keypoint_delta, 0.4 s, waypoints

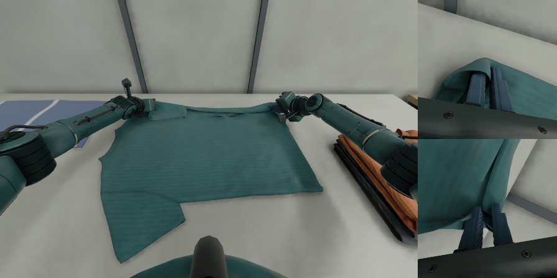R 268 411 654, -36 52 78, -64 -74 20, 13. L -250 412 684, 12 46 88, 99 -11 -8, 8. Base. Head 0 42. Camera 1271, 0 67 74, 100 0 0

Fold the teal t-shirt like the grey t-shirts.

R500493501506508497493493501 L500501500515497500485500502 B500500500 E500499
